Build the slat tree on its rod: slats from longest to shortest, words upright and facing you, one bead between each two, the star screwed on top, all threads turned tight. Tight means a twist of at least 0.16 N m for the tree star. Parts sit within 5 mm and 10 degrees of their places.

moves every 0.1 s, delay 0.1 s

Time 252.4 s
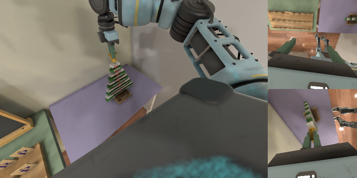C551 R470569362501600500554499416009e541523338 L386506245500600500583500555110e400480175 E467550

R500506500
R500506500
R500505500
R500505500
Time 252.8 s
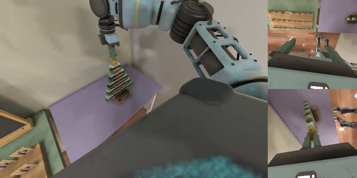C551 R470571362501600500554499416009e542524339 L386506245500600500583500555110e400480175 E467550

R500507500
R500500501500500500500
R499500500
hold
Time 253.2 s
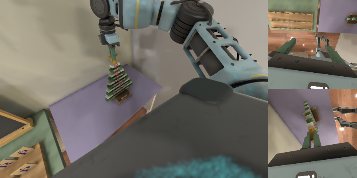C551 R470571363501600500554499416009e542524339 L386506245500600500583500555110e400480175 E467550

hold
hold
hold
R500500500500504500500
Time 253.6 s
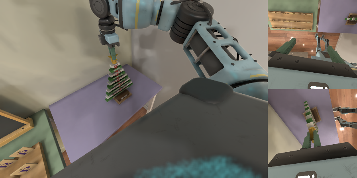C551 R470571362501600500554500416009e542524339 L386506245500600500583500555110e400480175 E467550

R500500500499522500500
R500500500499541500500
R500500500500550500500e499495499
R500500500499551500500
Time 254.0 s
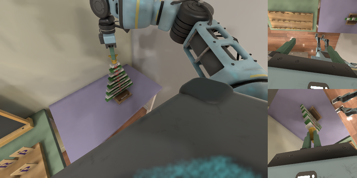C551 R470571362501600500515500401009e542524339 L386506245500600500583500555110e400480175 E467550

R499500500499551500500e500494498
R499500500499552500500
R500500499499552500500
R500500499499551500500e501494498
